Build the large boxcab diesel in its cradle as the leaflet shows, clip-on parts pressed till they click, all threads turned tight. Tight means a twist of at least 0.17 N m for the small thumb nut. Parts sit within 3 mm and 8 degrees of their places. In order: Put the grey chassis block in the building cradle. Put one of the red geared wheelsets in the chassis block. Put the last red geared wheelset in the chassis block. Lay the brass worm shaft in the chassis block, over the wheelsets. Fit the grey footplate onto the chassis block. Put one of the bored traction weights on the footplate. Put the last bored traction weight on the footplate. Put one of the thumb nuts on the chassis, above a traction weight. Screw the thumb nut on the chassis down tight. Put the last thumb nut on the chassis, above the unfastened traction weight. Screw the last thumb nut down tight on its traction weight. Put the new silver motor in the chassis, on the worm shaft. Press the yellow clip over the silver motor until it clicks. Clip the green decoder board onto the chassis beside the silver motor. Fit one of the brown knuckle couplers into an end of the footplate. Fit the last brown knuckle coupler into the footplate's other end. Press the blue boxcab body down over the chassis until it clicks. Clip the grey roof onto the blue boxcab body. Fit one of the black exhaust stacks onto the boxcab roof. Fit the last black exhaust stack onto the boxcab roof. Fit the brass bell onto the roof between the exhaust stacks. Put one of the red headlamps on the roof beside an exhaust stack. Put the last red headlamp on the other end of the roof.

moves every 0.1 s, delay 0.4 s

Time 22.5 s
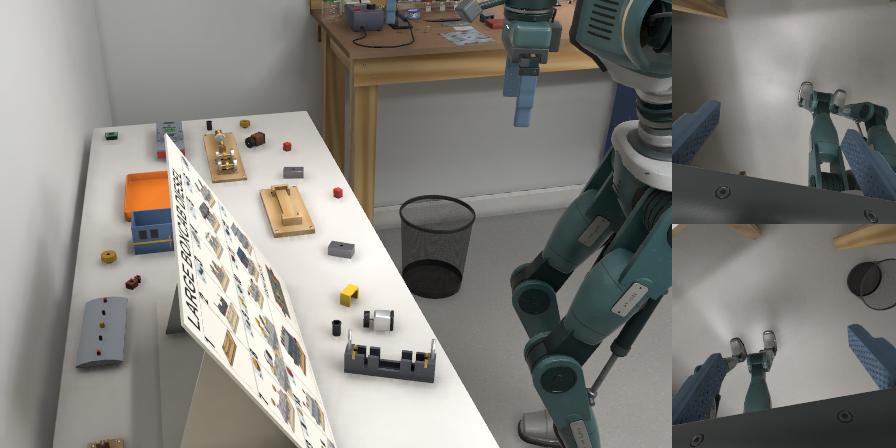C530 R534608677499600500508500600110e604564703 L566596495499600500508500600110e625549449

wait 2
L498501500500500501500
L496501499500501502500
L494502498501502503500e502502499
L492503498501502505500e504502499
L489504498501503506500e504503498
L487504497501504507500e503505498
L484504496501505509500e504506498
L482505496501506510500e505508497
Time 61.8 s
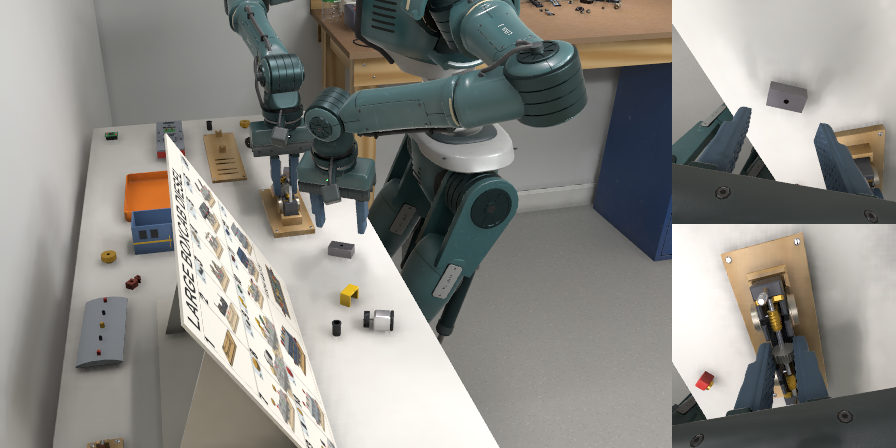C530 R479653539499600501403499477018e459581609 L504649504507597525404500530058e564575458

hold
hold
hold
hold
hold
R497488506500500500503
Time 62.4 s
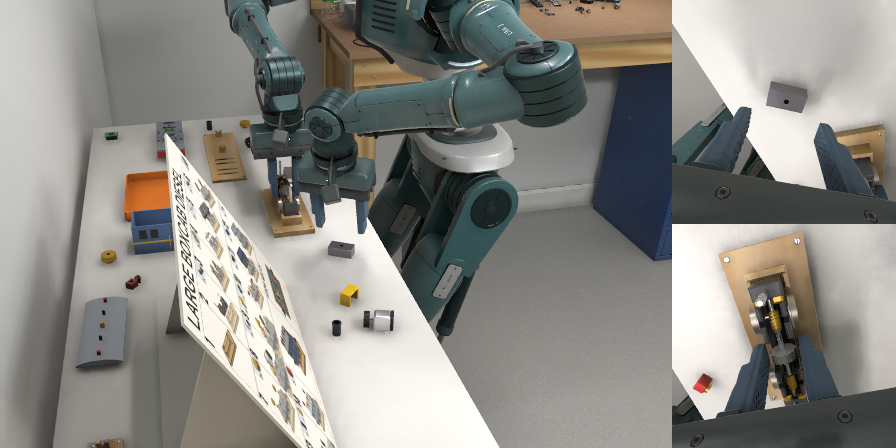C530 R478654539499600501403499477032e459582609 L504649504507597525404500530058e564575458

R493479515500500500514 L500500500500501500500
R486484530
R481494542500500500515e483490541
R477499549e484490548
R476500551500500500514
R475500550
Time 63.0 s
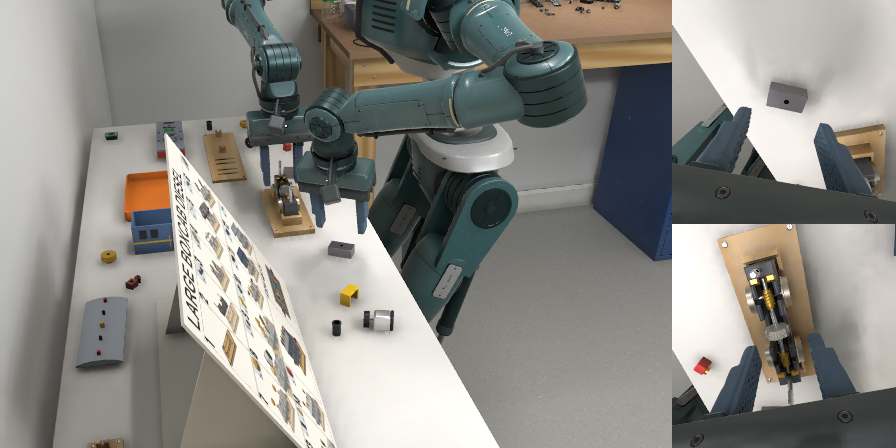C530 R476648544499600500403499477046e457579612 L504649504507597525405499530058e564575458

R473501549500500500506
R468501546
R464501543 L500500500
R460501539501501500500e505495540
R457500536e506494532
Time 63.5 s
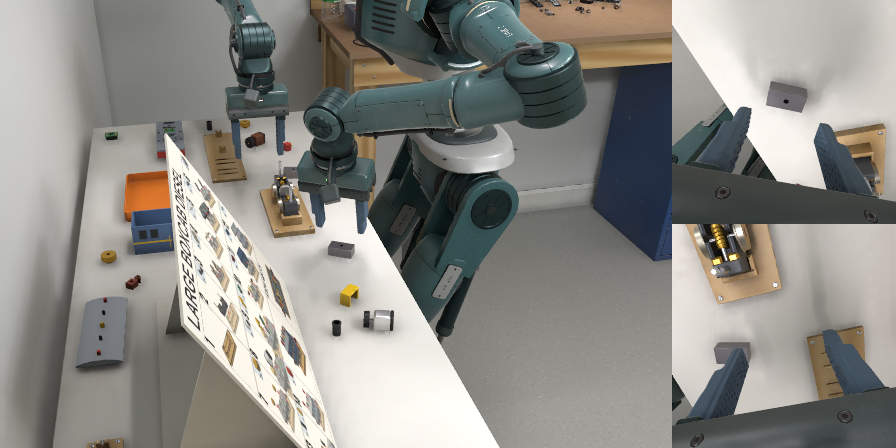C530 R463647571498600500403498477073e449575639 L504649504507597525405499530058e564575458

R456500533e506496526
R455501533500500500500
R454501533
R454500533
R454500532
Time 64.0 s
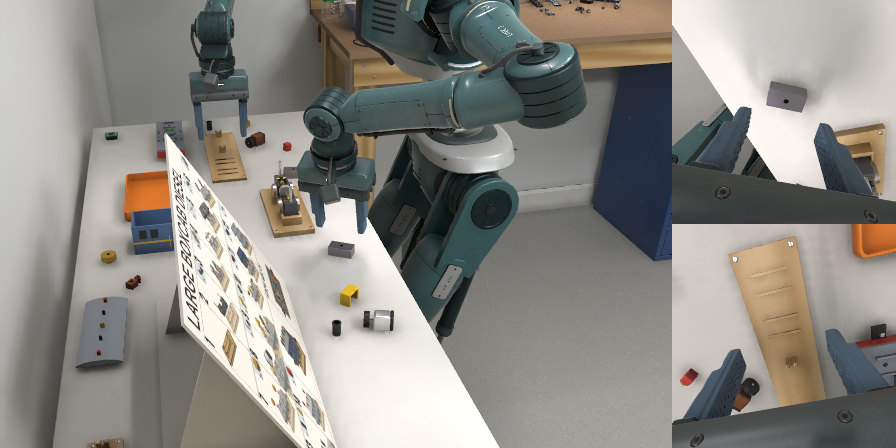C530 R441647593498600500402498478073e451573664 L504649504507597525405499530058e564575458

R457501530
R474501519500500500500
hold
hold
R500499499
